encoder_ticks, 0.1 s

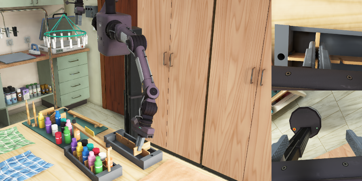R joints 46 142 12 140 -82 73 133, 223 -282 566, 12 6 -99, 2 -100 -6, 110. L joints 9 89 -98 53 20 28 -60, 166 775 70, 32 11 -94, 32 -95 0, 5. Torso joints 925. Base. Camera 637 1920 827, -35 -87 -34, -93 37 0
2571,3665,2187,3640,1121,2881,3559,110,2145,3066,933,2653,2281,2367,1363,5,925,0,0,2048

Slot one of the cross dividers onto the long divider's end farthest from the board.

2571,3665,2187,3640,1121,2881,3560,110,2137,3033,930,2616,2293,2366,1376,0,925,0,0,2048
